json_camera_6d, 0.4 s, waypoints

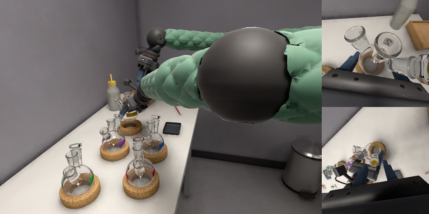R -86 -96 862, -33 92 19, 41 -4 91, 43. L -141 23 876, -49 48 73, 67 -33 66, 84. Camera 463, -3 -91 -41
{"right": {"position": [-0.086, -0.096, 0.862], "rotation": [-0.849, -0.382, 0.365, 0.409, -0.037, 0.912], "gripper": 0.043}, "left": {"position": [-0.141, 0.023, 0.876], "rotation": [-0.555, -0.817, 0.158, 0.672, -0.327, 0.665], "gripper": 0.084}}

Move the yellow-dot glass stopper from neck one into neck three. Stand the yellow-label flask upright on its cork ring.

{"right": {"position": [-0.073, -0.133, 0.852], "rotation": [-0.850, -0.380, 0.365, 0.408, -0.038, 0.912], "gripper": 0.043}, "left": {"position": [-0.144, 0.057, 0.885], "rotation": [-0.563, -0.808, 0.174, 0.672, -0.323, 0.667], "gripper": 0.066}}
